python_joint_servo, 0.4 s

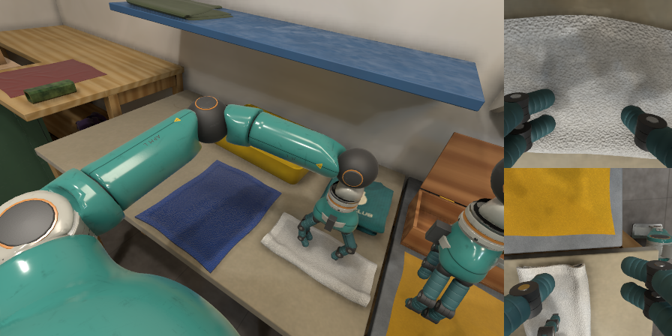R joints 127 92 -64 122 117 -102 -116, 407 -252 954, -1 0 -100, -100 1 1, 53, tips 0 -35 146, 12 34 147, -12 34 147. L joints 131 31 -80 87 -79 88 -6, 473 -80 840, 0 0 -100, -1 -100 0, 52, tips 0 35 145, 12 -34 146, -12 -34 146. Torso joints 315. Base. Camera 61 -99 1342, 68 38 -62, 55 -83 10
right.servo_j([2.213, 1.597, -1.125, 2.134, 2.040, -1.779, -2.019])
right.gripper.move(0.053)
right.move_thumb(0.000, -0.035, 0.146)
right.move_index(0.012, 0.034, 0.147)
right.move_middle(-0.012, 0.034, 0.147)
left.servo_j([2.290, 0.538, -1.402, 1.527, -1.371, 1.528, -0.096])
left.gripper.move(0.052)
left.move_thumb(0.000, 0.035, 0.145)
left.move_index(0.012, -0.034, 0.146)
left.move_middle(-0.012, -0.034, 0.146)
torso.move(0.315)
base.move(0.000, 0.000, 0.000)

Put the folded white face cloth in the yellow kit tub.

right.servo_j([2.212, 1.597, -1.126, 2.133, 2.039, -1.779, -2.020])
right.move_index(0.012, 0.035, 0.147)
right.move_middle(-0.012, 0.035, 0.147)
left.servo_j([2.255, 0.530, -1.423, 1.540, -1.406, 1.495, -0.086])
left.move_thumb(0.000, 0.036, 0.145)
left.move_index(0.012, -0.035, 0.146)
